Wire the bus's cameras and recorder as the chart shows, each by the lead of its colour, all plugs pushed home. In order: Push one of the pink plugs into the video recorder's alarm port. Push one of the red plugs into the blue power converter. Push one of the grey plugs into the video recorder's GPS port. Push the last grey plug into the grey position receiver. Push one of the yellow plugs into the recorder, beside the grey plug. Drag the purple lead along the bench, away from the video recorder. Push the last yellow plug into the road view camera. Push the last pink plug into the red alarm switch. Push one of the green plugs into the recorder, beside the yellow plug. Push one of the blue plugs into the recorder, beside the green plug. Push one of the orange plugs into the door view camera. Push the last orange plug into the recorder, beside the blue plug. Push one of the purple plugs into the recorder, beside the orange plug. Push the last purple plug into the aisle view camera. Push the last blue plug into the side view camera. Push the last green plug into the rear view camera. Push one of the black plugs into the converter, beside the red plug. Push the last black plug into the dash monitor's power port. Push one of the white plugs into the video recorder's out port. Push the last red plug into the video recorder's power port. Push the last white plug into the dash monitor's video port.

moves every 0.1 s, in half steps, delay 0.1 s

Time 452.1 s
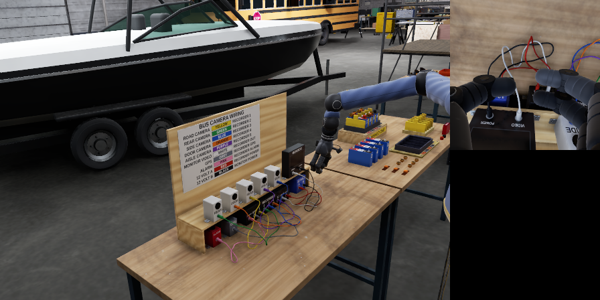C520 R612696700486598512435501424022t500477659i515522660m485522660e728587691

R531490470
R514494486
hold
hold
R501496496
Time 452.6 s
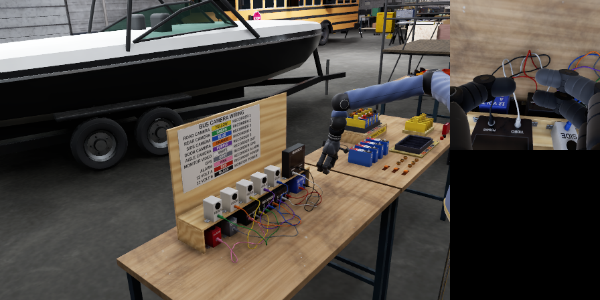C520 R615696697487598512435500424022t500477659i515522660m485522660e732587690

hold
hold
R503496494
hold
hold
hold
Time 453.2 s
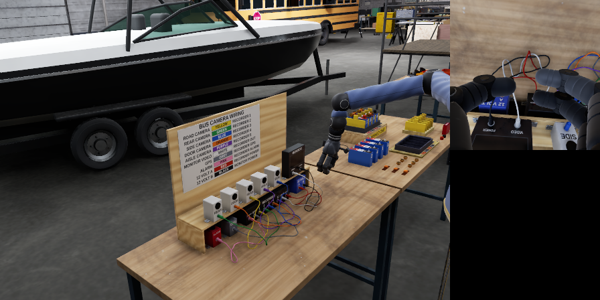C520 R616695696487598512435500424022t500477659i515522660m485522660e732587690

hold
hold
hold
hold
hold
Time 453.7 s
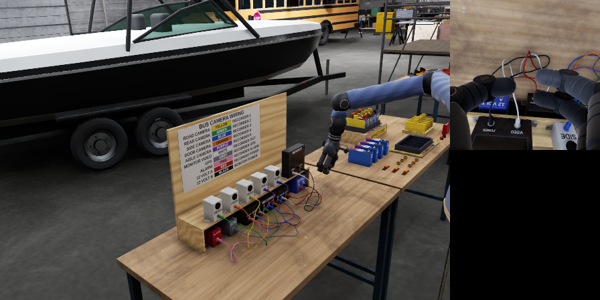C520 R616696696487598512435500424022t500477659i515522660m485522660e732587690

hold
hold
hold
hold
hold
